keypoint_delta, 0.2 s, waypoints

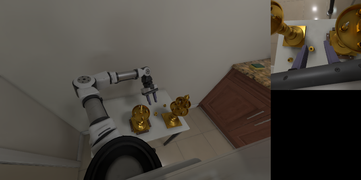R 127 546 373, 29 79 -54, -89 1 -46, 39. Base. Head -14 48. Camera 746, 0 74 67, 100 0 0

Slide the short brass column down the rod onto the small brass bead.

R534550500489503496485504504 B500500500
